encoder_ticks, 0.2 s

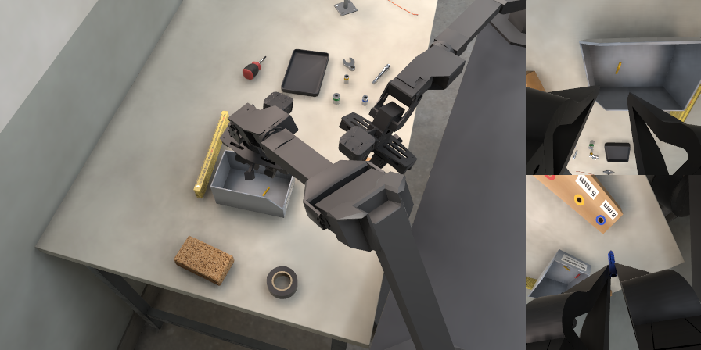R joints 69 52 46 -4 57 2, 302 140 135, 20 38 -90, -93 37 -5, 7. L joints 31 37 76 9 63 -70, 490 174 105, -1 -16 -99, 99 -12 1, 34. Camera 188 636 938, 30 -45 -84, -90 -43 -10
2838,2638,2569,2004,2702,2068,7,2405,2472,2908,2153,2763,1256,34

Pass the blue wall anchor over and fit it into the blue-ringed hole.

2838,2640,2590,2001,2678,2070,2,2405,2473,2908,2153,2763,1256,34
